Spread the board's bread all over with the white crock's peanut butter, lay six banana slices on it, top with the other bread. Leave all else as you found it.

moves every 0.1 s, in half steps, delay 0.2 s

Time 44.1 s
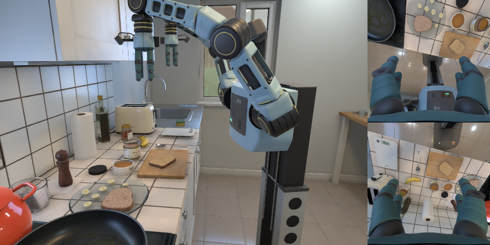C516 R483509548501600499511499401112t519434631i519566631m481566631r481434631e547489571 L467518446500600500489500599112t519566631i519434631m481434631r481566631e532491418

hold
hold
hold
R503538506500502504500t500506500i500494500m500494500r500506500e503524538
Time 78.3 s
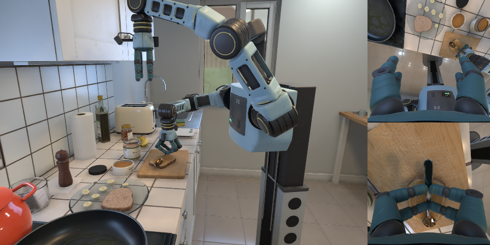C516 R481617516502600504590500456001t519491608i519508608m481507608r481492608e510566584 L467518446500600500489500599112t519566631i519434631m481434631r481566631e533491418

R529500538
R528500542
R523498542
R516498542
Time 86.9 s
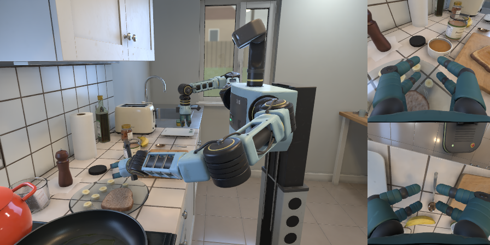C516 R500600577500600500510500401024t519480609i519520609m481520609r481480609e572535604 L439610458450543575583499555032t519524631i519476631m481476631r481524631e524562371

hold
hold
hold
hold
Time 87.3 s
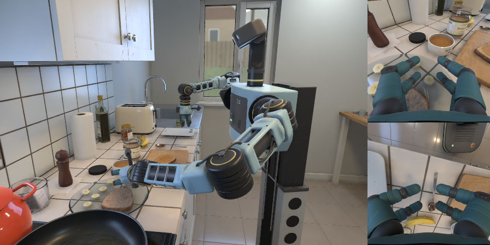C516 R500600577500600500510500401024t519480609i519520609m481520609r481480609e572535604 L439614458449541576583499556032t519524631i519476631m481476631r481524631e526569372

hold
L505498498
hold
hold
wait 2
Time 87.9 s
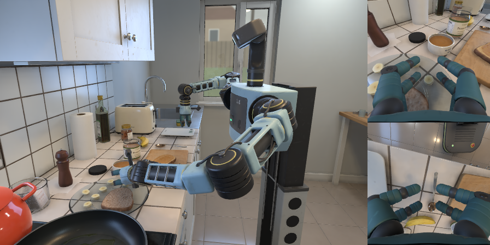C516 R500600577500600500510500401024t519480609i519520609m481520609r481480609e572535604 L440614458449541576583499556032t519524631i519476631m481476631r481524631e526569372

L503514499500510500500
L502530501500518500500
L504536502500518500500
L503532499
L503520499
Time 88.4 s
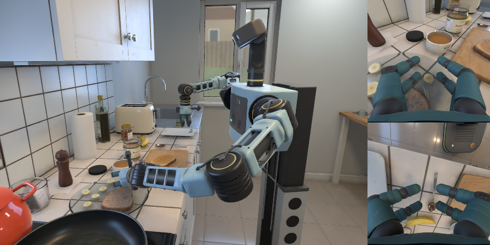C516 R500600577500600500510500401024t519480609i519520609m481520609r481480609e572535604 L440617458454541579586499551032t519524631i519476631m481476631r481524631e527572373

L503510499
hold
hold
L503504499500500500500
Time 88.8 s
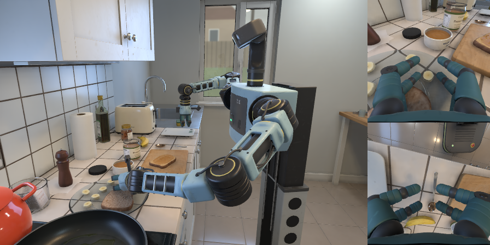C516 R500600577500600500510500401024t519480609i519520609m481520609r481480609e572535604 L440620458456541580587499549032t519524631i519476631m481476631r481524631e527576375

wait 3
L503500499t500495500i500505501m500504501r500494500
L503498499i500505500m500504500
Lt500494500i500505500m500505500
Lt500499500i500501500m500503500r500499500
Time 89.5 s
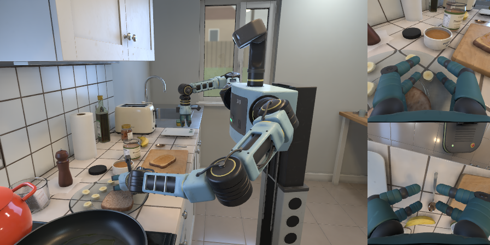C516 R501600577500600500510500401024t519480609i519520609m481520609r481480609e572535604 L440620458456541580587499549031t519523631i519476631m481476631r481524631e527576375

Lt500499499i500503499m500503499r500498499
L503498499t500499499r500497499
hold
Lt500499500r500498500
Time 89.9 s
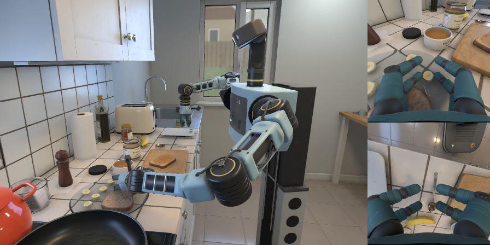C516 R500600577500600500510500401024t519480609i519520609m481520609r481480609e572535604 L440620458456541580587499548021t519518631i519481631m481479631r481519631e527576375

Li500501500
L501496498t500500501i500500501m500503501r500500501
L503490499i500501500m500501500r500499499e502504501
L503482499i500500501m500503501r500499500e504500497
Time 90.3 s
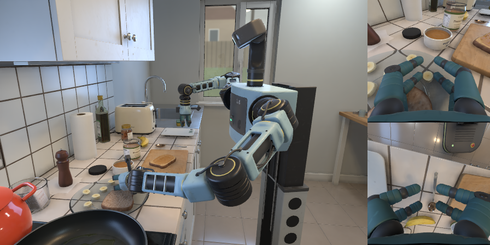C516 R500600577500600500510500401024t519480609i519520609m481520609r481480609e572535604 L440620458456541580587499548019t519517631i519483630m481480631r481518631e527576375

L503468499m500502500r500499500
L503458499m500503500
L503464499
Lm500503499
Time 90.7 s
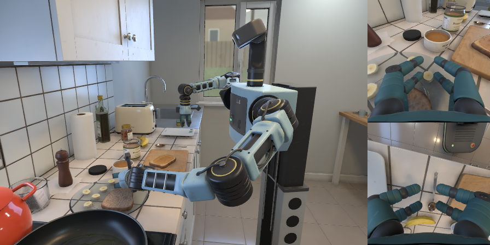C516 R500600577500600500510500401024t519480609i519520609m481520609r481480609e572535604 L440617458456541580587499549019t519518631i519483631m481481632r481518631e527576375

Lr500498499
Lm500503499
L501498498
hold
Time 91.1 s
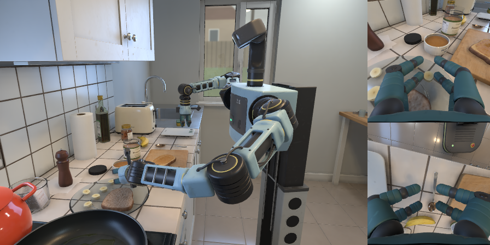C516 R500600577500600500510500401024t519480609i519520609m481520609r481480609e572535604 L440614458456541580587499549019t519518631i519482632m481482631r481519632e527573373

L509492516500498500500r500497499
L525482547500496500500m500503499
L537476574500492500500
L547476591501490503500r500497499
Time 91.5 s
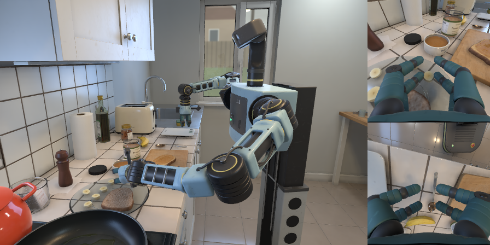C516 R500600577500600500510500401024t519480609i519520609m481520609r481480609e572535604 L441613459456541580587499549019t519518631i519482632m481482631r481519631e527573374

L551478595502488501500e425352544
Re499504502 L558482599502486501500e412312584
L563488595500482500500r500497499e414308627
L563496590496474500500m500503499r500496499e434356637
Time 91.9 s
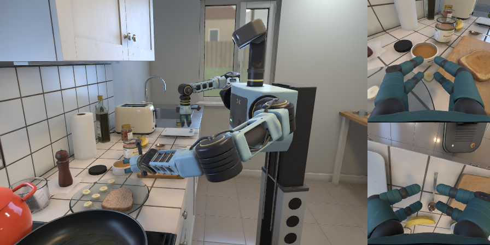C516 R500600577500600500510500401024t519480609i519520609m481520609r481480609e572535604 L448609475451539578585499553019t519518631i519482632m481482631r481518631e520561376

L564498593496470500500e451402644
L563504590496466500500e462444643
L561512585496464500500e470472636
L548524559496470500500e479498607
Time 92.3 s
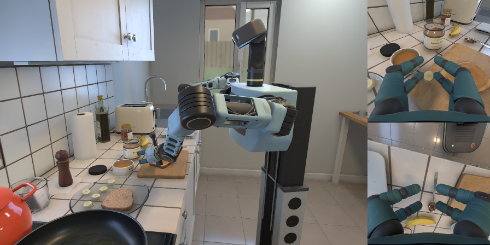C516 R500600578500600500510500401024t519480609i519520609m481520609r481480609e572536604 L457608491442539571577498563019t519518631i519483632m481482631r481518631e508536395

L530532534
L514528512m500504499
L506518501
hold
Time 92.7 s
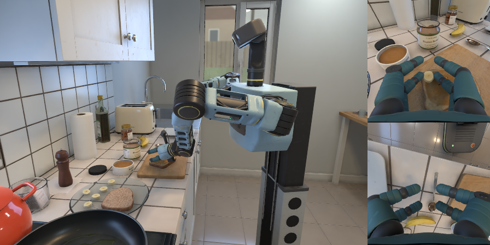C516 R500600578500600500510500401024t519480609i519520609m481520609r481480609e572535604 L464611501432541561567500574019t519518631i519483632m481482631r481518631e504533413

hold
hold
Lt500502500i500498500m500502499r500498500
Lt500509500i500491500m500493499r500506500
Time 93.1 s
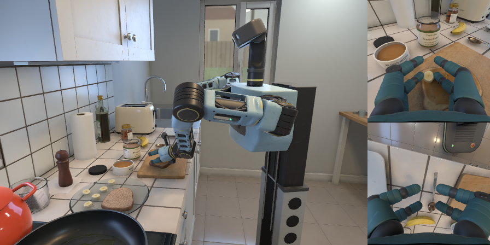C516 R500600577500600500510500401024t519480609i519520609m481520609r481480609e572535604 L464613501432541561567500575019t519518631i519483632m481482631r481518631e504535415

Lm500492499r500508500
Lm500491499r500508499
Lm500495501r500505500
Lm500498501
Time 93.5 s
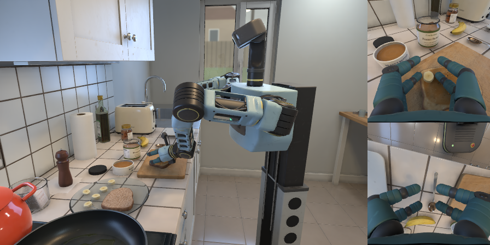C516 R500600577500600500510500401024t519480609i519520609m481520609r481480609e572535604 L464613501432541561567500575034t519525631i519476632m481477630r481523631e504535415

hold
L499486497
L495468497502498501500
L468462483504494500500
L435470465508490502500
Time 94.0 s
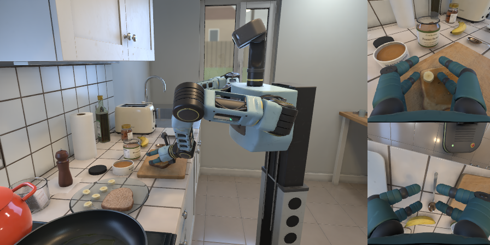C516 R500600577500600500510500401024t519480609i519520609m481520609r481480609e572535604 L464613501432541561567500575037t519526631i519474632m481473631r481526631e504535415

L406486443510484503500e503518452
L392498422512478504500e503546436
L393506407512474504500e504550437
L398510398512472504500e509558432
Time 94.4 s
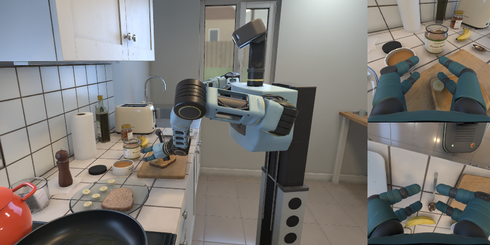C516 R501600578500600500510500401024t519480609i519520609m481520609r481480609e572536604 L456608497429539559563498577037t519527631i519474632m481473631r481526631e504533411

L406514391510470503500e510556442
L411518387507466504500e512554448
Re497502501 L422522388507460504500e509546466
L430526393509456505500e509556475
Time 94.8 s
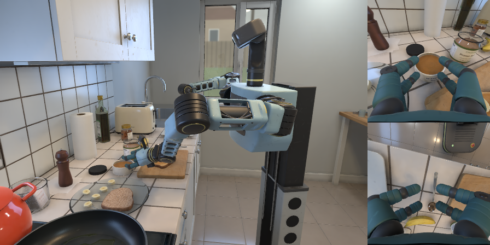C516 R500600577500600500510500401024t519480609i519520609m481520609r481480609e572536604 L438609482421534550551494586037t519527631i519474632m481473631r481526631e505542400

L450522419507462504500e506552485
Re497502501 L472512451e503534490
hold
hold
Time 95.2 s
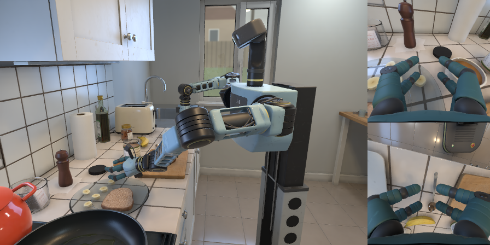C516 R500600577500600500510500401024t519480609i519520609m481520609r481480609e572536604 L426613465411531533532490594037t519527631i519474632m481473631r481526631e507550394

hold
hold
L501514498498500492500
L498526499495502484500
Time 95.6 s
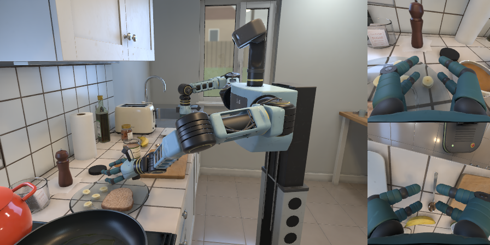C516 R500600577500600500510500401024t519480609i519520609m481520609r481480609e572536604 L424614462409530529527490596037t519527631i519474632m481473631r481526631e507552394

L498532499495502484500
L499528497
L499520493494500494500
L499512486489500499500
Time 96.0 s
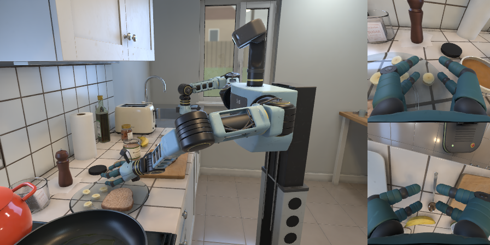C516 R500600577500600500510500401024t519480609i519520609m481520609r481480609e572536604 L424618462412537529527490596037t519527631i519474632m481473631r481526631e507551395

L498508483487500500500
L497506480487500500500
L497504485
hold
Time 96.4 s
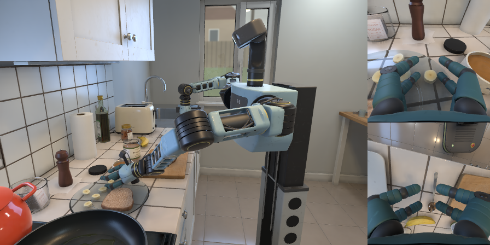C516 R500600577500600500510500401024t519480609i519520609m481520609r481480609e572536604 L424620461412539527527495596037t519527631i519474632m481475631r481526631e506551396

Lm500497501
Lm500496501
Lm500495501
Lm500494501
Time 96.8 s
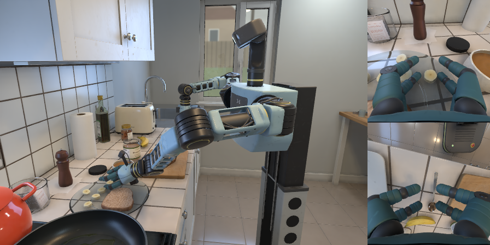C516 R500600577500600500510500401024t519480609i519520609m481520609r481480609e572536604 L423620459412540526528498596037t519527631i519474632m481477631r481526631e506550397

Lt500494500i500506500m500502501r500495500
L502498496m500503501
Lr500495500
Lt500498499i500503499m500503499
